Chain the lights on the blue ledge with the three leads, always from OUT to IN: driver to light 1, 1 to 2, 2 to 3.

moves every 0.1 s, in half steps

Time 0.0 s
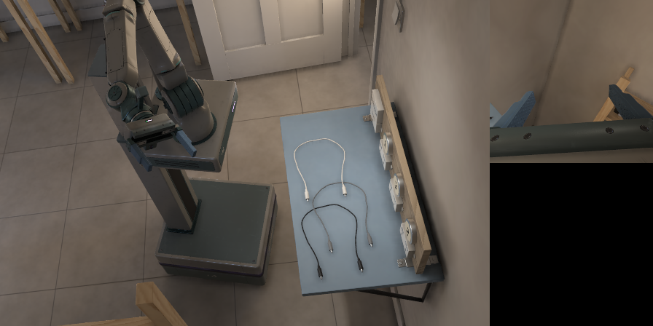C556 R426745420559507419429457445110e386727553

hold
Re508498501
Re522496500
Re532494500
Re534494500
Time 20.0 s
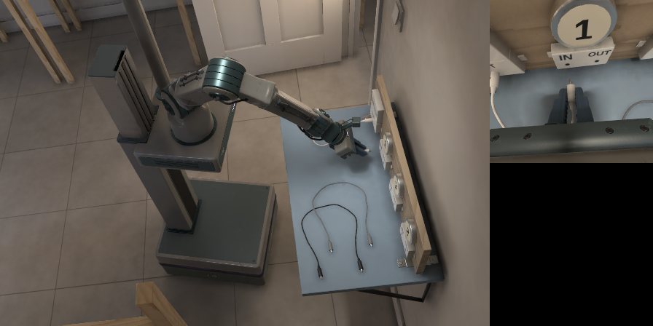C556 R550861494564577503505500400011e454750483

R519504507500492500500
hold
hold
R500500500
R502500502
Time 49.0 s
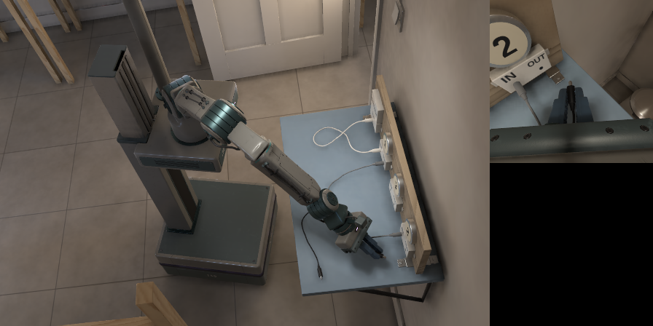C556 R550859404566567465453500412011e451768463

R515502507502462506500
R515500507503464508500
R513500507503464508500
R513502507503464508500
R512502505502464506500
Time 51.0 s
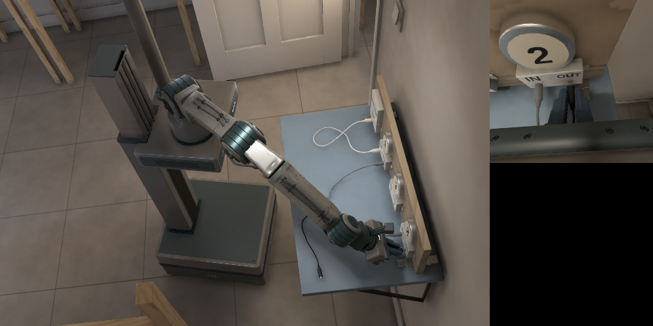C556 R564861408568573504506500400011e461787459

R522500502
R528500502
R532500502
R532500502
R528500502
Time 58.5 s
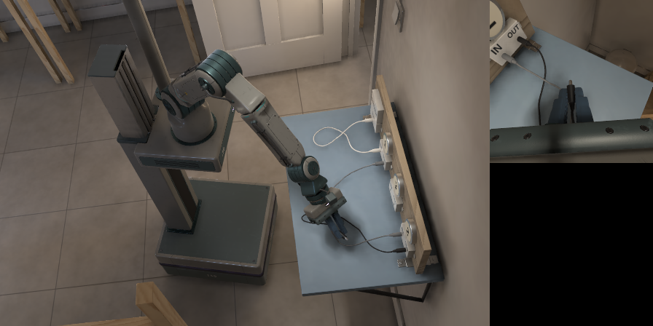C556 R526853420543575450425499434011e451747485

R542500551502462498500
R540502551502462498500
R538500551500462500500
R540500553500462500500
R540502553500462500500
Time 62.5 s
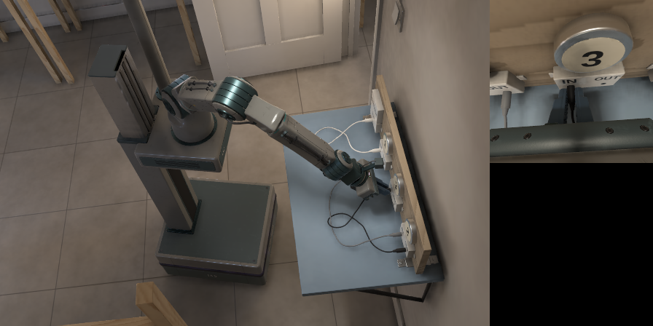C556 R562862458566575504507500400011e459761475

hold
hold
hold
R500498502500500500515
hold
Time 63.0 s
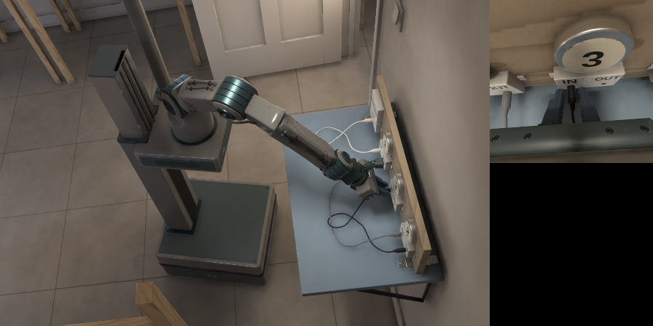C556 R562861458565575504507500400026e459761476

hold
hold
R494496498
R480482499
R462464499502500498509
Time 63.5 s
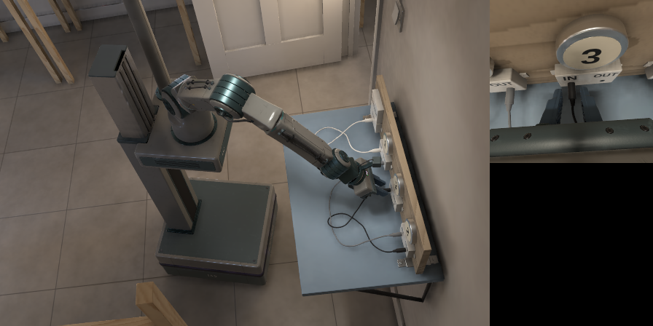C556 R559859458566575504507500400030e457759476

R448446496
R437438492500500498519
R431432495500500498500
R425432495502498496518
R425436495502498494500
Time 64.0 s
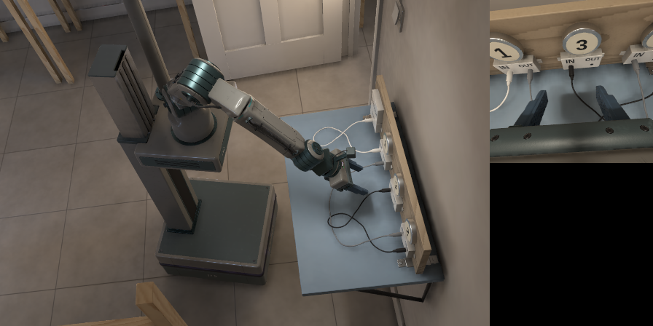C556 R541842456568573505507500400072e439745478

R433444495500500496508
R450458498500500498500
R470474498502500498500
R486490497
hold
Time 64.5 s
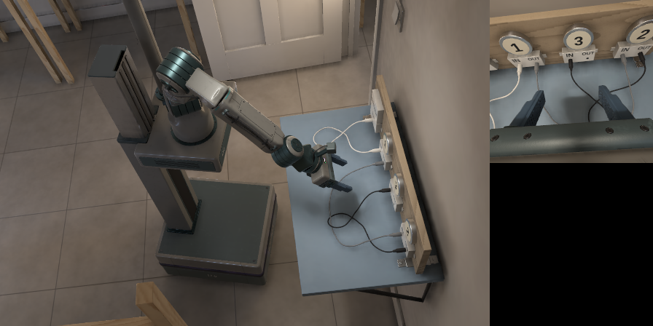C556 R531834455570572505507500400080e428738483

hold
hold
hold
hold
hold
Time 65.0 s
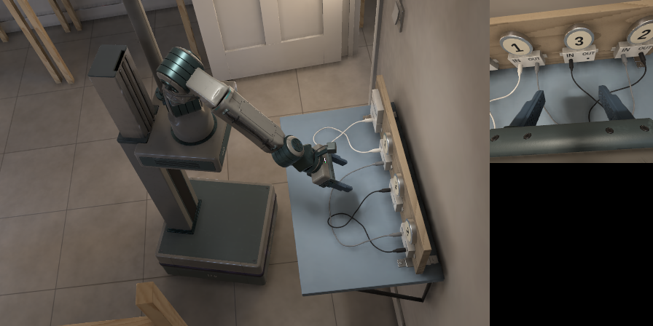C556 R531834456570572505507500400080e428738483

hold
hold
hold
R500498500
hold
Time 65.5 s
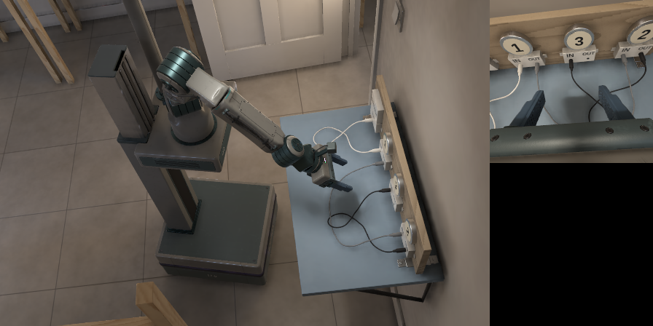C556 R531834456570572505507500400080e428738483

hold
hold
hold
hold
hold
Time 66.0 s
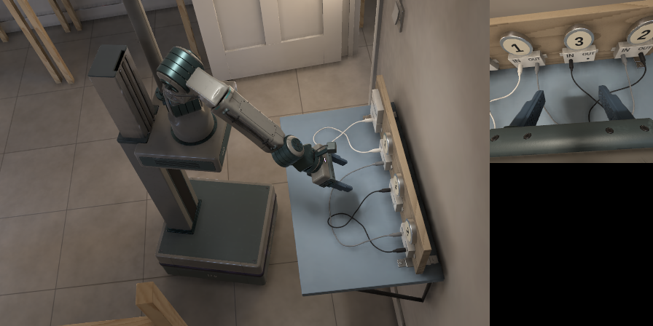C556 R531834456570572505507500400080e428738483

done
